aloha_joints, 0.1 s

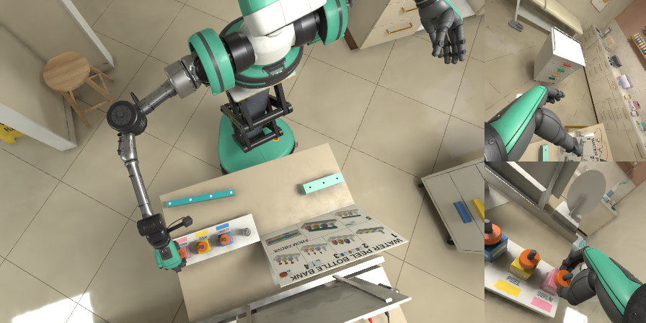R joints 44 85 -49 79 85 -43 5, 502 -579 120, 1 1 -100, 98 -18 0, 28, tips 12 25 124, 24 67 125, 6 68 125, -10 42 56, -22 41 51. L joints 52 117 2 133 -84 75 -26, 384 315 544, 86 -39 -34, -22 -87 44, 96, tips 15 12 123, 21 -106 124, 4 -106 125, -13 -107 122, -28 -104 102. Torso joints 295. Base. Camera 543 -349 1110, -24 12 -96, 45 89 0
[0.911, 2.045, 0.040, 2.325, -1.463, 1.316, -0.460, 1.00, 0.015, 0.012, 0.123, 0.021, -0.106, 0.124, 0.004, -0.106, 0.125, -0.013, -0.107, 0.122, -0.028, -0.104, 0.102, 0.768, 1.477, -0.853, 1.385, 1.486, -0.754, 0.087, 0.29, 0.012, 0.025, 0.124, 0.024, 0.067, 0.125, 0.006, 0.068, 0.125, -0.010, 0.042, 0.056, -0.022, 0.041, 0.051, 0.295, 0.000, 0.000, 0.000]

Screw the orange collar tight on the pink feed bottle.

[0.912, 2.045, 0.039, 2.325, -1.462, 1.316, -0.460, 1.00, 0.015, 0.012, 0.123, 0.021, -0.106, 0.124, 0.004, -0.106, 0.125, -0.013, -0.107, 0.122, -0.028, -0.104, 0.102, 0.770, 1.484, -0.864, 1.455, 1.253, -0.796, 0.461, 0.13, 0.019, 0.050, 0.116, 0.022, 0.054, 0.121, 0.006, 0.055, 0.120, -0.010, 0.042, 0.056, -0.021, 0.041, 0.051, 0.295, 0.000, 0.000, 0.000]
